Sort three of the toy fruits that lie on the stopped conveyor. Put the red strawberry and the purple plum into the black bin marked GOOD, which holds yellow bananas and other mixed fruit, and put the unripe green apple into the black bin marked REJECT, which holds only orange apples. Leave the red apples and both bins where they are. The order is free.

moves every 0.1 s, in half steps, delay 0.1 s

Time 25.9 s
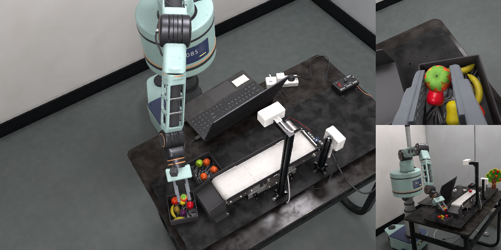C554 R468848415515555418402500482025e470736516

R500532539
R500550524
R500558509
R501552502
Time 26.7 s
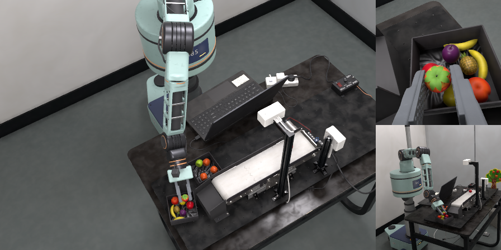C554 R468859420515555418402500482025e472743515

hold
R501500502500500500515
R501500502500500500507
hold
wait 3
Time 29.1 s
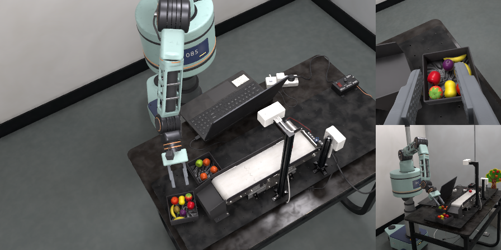C554 R464837427515555418402500482046e470721520

R472432545
R477442536
R484462524
hold
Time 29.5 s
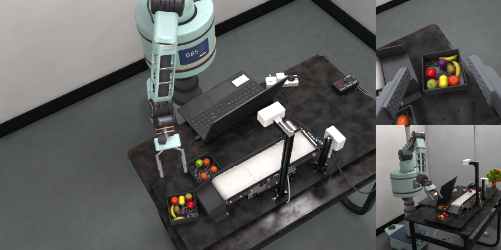C554 R460826434515555418402500482077e468709525

hold
hold
R500498500
hold
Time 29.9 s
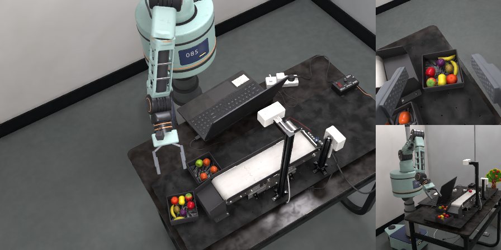C554 R459823436515555418402500482080e467706526

R500498500
hold
hold
hold
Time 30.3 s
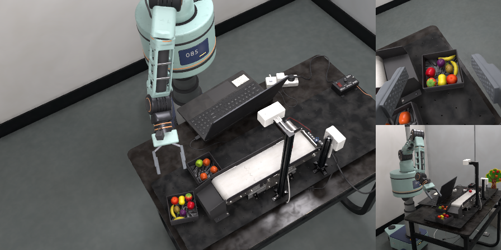C554 R459823436515555418402500482080e467706526

hold
hold
hold
hold
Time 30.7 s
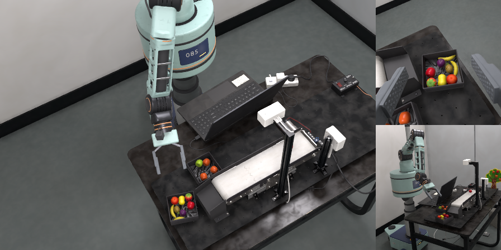C554 R459823436515555418402500482080e467706526

done
